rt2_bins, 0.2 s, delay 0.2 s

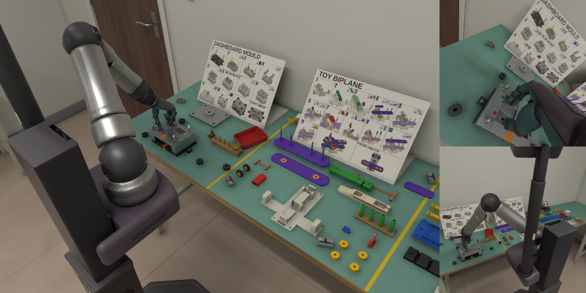R 448 382 93, -10 0 -100, 100 -1 -10, 36, tips 15 22 125, 24 73 126, 6 73 126, -10 40 66, -21 39 59. Base. Camera -235 -682 941, 53 57 -63, 69 -72 -8

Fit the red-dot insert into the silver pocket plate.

0 125 90 135 128 124 119 160 128 128 128 128 127 128 128 127 128 128 128 128 128 128 128 128 128 128
